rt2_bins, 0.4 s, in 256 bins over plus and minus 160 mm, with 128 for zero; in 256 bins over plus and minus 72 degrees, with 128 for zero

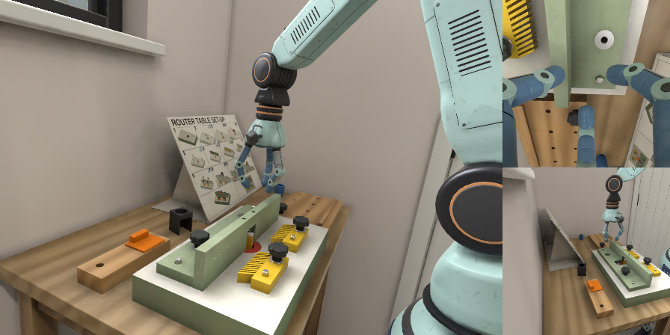R 344 -172 116, 1 1 -100, 83 -55 0, 46, tips 0 -31 146, 27 15 147, -27 16 146. Base. Camera 167 481 312, 29 -93 -23, -94 -32 10

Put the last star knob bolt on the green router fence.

0 112 54 119 127 128 159 172 128 128 128 128 128 128 128 128 128 128 128 128
